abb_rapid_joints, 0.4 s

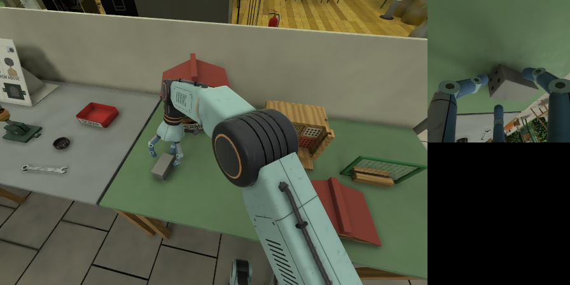R joints -41 47 58 13 74 -136, 395 467 42, -31 18 -93, -94 10 33, 70, tips 0 -28 147, 44 25 147, -43 25 146. Torso joints 157. Base. Camera 56 225 600, 61 12 -79, 19 -98 0
MoveAbsJ [-40.9,47.2,58.1,13.2,73.7,-136.5], vmax, fine, tool0;
g_MoveTo 69.6;
Set_thumb [0.0,-28.3,146.6];
Set_index [43.6,25.3,146.8];
Set_middle [-43.1,24.7,146.4];
Set_torso [156.5];
Set_base [0.0,0.0,0.0];

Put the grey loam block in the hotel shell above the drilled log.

MoveAbsJ [-40.9,47.4,58.3,13.2,73.2,-136.6], vmax, fine, tool0;
g_MoveTo 55.6;
Set_thumb [0.0,-16.3,146.6];
Set_index [33.6,19.3,146.8];
Set_middle [-33.1,18.7,146.4];
